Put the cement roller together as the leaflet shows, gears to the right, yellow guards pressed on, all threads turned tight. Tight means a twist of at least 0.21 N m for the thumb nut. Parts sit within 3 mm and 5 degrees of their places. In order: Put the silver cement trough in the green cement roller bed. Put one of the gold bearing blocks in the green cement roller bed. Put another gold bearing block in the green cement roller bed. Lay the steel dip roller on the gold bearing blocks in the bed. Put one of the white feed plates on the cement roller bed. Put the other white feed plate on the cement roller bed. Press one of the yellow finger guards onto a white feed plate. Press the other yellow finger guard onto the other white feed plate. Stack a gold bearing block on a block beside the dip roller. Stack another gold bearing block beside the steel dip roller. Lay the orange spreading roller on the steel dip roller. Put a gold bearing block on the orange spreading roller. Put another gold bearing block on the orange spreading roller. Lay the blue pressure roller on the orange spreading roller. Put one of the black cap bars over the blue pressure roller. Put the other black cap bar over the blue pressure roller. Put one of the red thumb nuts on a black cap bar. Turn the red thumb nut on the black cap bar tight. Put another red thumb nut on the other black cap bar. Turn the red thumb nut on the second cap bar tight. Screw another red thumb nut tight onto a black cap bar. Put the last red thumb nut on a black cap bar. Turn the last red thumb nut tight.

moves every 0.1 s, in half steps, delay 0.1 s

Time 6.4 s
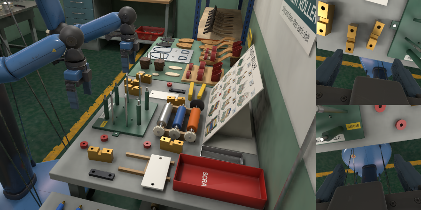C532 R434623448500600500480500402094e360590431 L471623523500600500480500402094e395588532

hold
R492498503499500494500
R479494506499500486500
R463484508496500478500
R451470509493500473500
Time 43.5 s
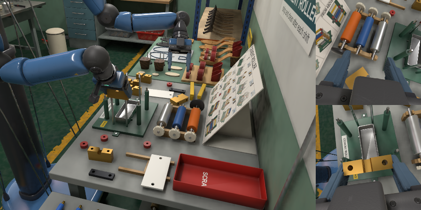C532 R468618451515580558597500476080e380581427 L525611494495571429400500507066e448567533

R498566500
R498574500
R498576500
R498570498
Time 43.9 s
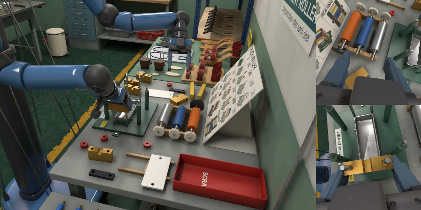C532 R468634451515580559597500476080e380581427 L525611494495571429400500507066e448567533

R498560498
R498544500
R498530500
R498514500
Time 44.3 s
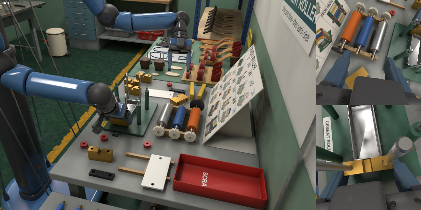C532 R468646451515580559597500476080e381581426 L525611494495571429400500507066e448567533

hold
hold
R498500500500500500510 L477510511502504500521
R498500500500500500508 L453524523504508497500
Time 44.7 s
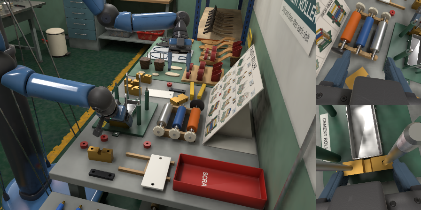C532 R468648451515580559597500476080e382581426 L525611494495571429400500507066e448567533

L430534534506512497500
L415542542508514497500
L407546545508516499500
L404548548508518499500
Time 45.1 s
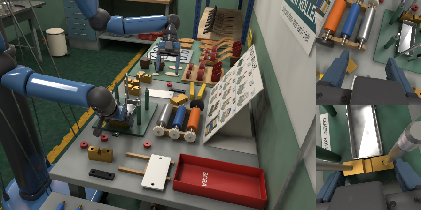C532 R468648451515580559597500476088e382581426 L511618501491574433401501515079e437573535

L403548546508518499500
L405548546508518499500
L411544543508516499500
L421538539506514499500
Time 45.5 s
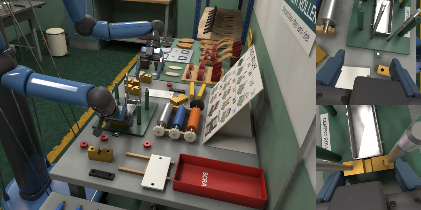C532 R468648451515580559597500476088e382581426 L487630512482578440404501530087e417580535

L439530529504512499500
L458520520502508502500
L481510511502504502500
L496504503
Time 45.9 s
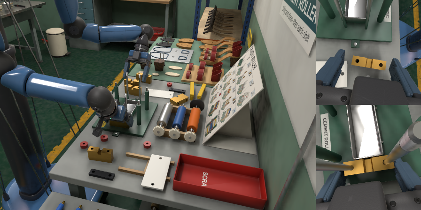C532 R467648451515580559597500476088e382581426 L475636518478580444407500537087e410581535

hold
hold
hold
hold
